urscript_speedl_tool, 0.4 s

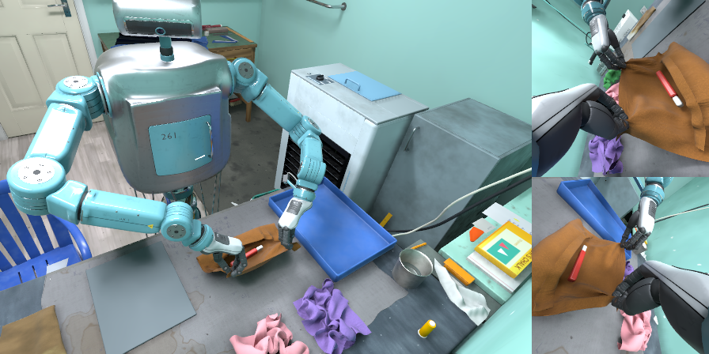R -30 712 461, 11 98 -19, 97 -7 25, 0, tips 15 44 123, 20 56 125, 4 54 124. L 134 712 566, 11 98 -19, 54 10 83, 0, tips 15 -44 122, 19 -57 125, 4 -55 124. Base. Camera 814, 6 64 77, 100 -9 0

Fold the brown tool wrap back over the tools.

speedl(in_tool([0.021, -0.018, -0.051, -0.05, -0.14, 0.04]), a=5) # right
rq_move(255) # right
set_thumb([0.000, 0.000, 0.000]) # right
set_index([0.000, 0.000, 0.000]) # right
set_middle([0.000, 0.000, 0.000]) # right
speedl(in_tool([0.021, 0.020, -0.051, 0.06, -0.14, 0.06]), a=5) # left
rq_move(255) # left
set_thumb([0.000, 0.000, 0.000]) # left
set_index([0.000, 0.000, 0.000]) # left
set_middle([0.000, 0.000, 0.000]) # left
set_base([0.000, 0.000, 0.000])
